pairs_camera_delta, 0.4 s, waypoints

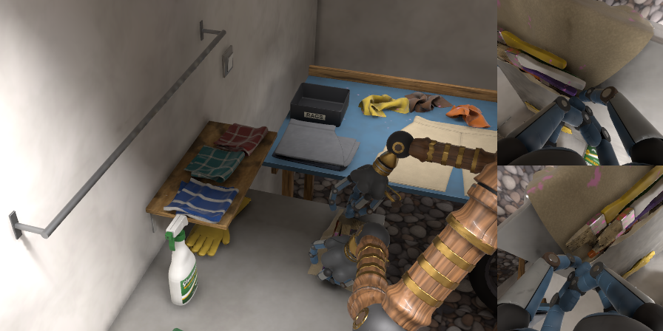R 307 148 1942, -50 74 45, -86 -48 -17, 32, tips 0 -10 175, -25 0 113, 0 42 179, 14 0 152. L 217 301 1738, -30 43 85, 62 76 -17, 33, tips 0 11 176, -25 0 113, 0 -42 179, 15 0 152. Base. Camera 2206, -1 -81 -59

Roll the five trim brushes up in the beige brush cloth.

R: position x=+1 y=+0 z=+1 grip=-1 thumb thumb_x=+0 thumb_y=+0 thumb_z=+0 index index_x=-1 index_y=+0 index_z=+1 middle middle_x=+0 middle_y=+0 middle_z=+0 ring ring_x=+2 ring_y=+0 ring_z=-2 | L: position x=+0 y=+0 z=+0 grip=+12 thumb thumb_x=+0 thumb_y=+0 thumb_z=-1 index index_x=-1 index_y=+0 index_z=+0 middle middle_x=+0 middle_y=-15 middle_z=-1 ring ring_x=+3 ring_y=+0 ring_z=-2 | base forward=+0 left=+0 turn_left=+0.0
